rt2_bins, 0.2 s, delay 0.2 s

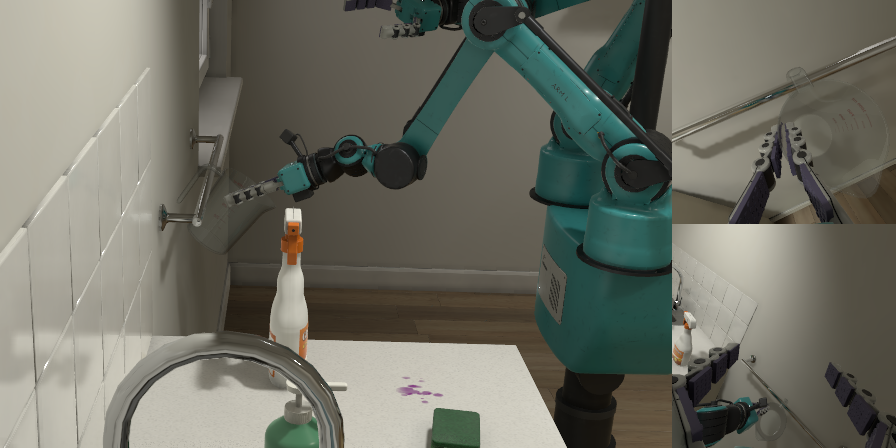R 493 -148 491, 86 51 -7, 51 -81 28, 116. L 728 -118 130, 89 -15 -42, -21 -97 -9, 6. Camera 644 1765 720, -6 -95 -32, -100 5 5

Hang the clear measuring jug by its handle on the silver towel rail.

0 128 128 128 128 128 128 0 128 128 128 129 129 128 154
